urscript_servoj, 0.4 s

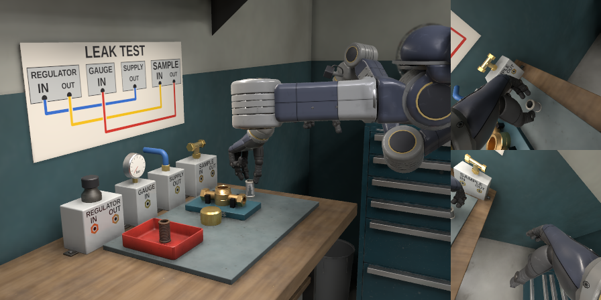R joints -48 62 43 96 -43 -98 -15, 549 -86 184, 0 0 -100, 100 0 0, 96, tips 15 -12 123, 21 106 124, 4 106 125, -13 107 122, -28 104 102. L joints 40 87 -98 87 58 -57 55, 599 162 70, -1 0 -100, -100 7 1, 36, tips 15 -21 124, 24 -72 126, 6 -72 125, -10 -41 66, -22 -39 60. Torso joints 572. Base. Camera -306 997 427, 75 -62 -22, -64 -77 -2
servoj([-0.8321, 1.0777, 0.7456, 1.6679, -0.7506, -1.7155, -0.2692]) # right
rq_move(0) # right
set_thumb([0.015, -0.012, 0.123]) # right
set_index([0.021, 0.106, 0.124]) # right
set_middle([0.004, 0.106, 0.125]) # right
set_ring([-0.013, 0.107, 0.122]) # right
set_little([-0.028, 0.104, 0.102]) # right
servoj([0.6897, 1.5266, -1.7164, 1.5120, 1.0192, -0.9900, 0.9524]) # left
rq_move(160) # left
set_thumb([0.015, -0.021, 0.124]) # left
set_index([0.024, -0.072, 0.126]) # left
set_middle([0.006, -0.072, 0.125]) # left
set_ring([-0.010, -0.041, 0.066]) # left
set_little([-0.022, -0.039, 0.060]) # left
set_torso([0.572])
set_base([0.000, 0.000, 0.0000])

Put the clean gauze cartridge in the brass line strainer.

servoj([0.6890, 1.4982, -1.7316, 1.5051, 0.9859, -0.9745, 0.9618]) # left
rq_move(197) # left
set_thumb([0.015, -0.028, 0.125]) # left
set_index([0.024, -0.062, 0.126]) # left
set_middle([0.007, -0.064, 0.125]) # left
set_base([0.000, 0.000, -0.0001])
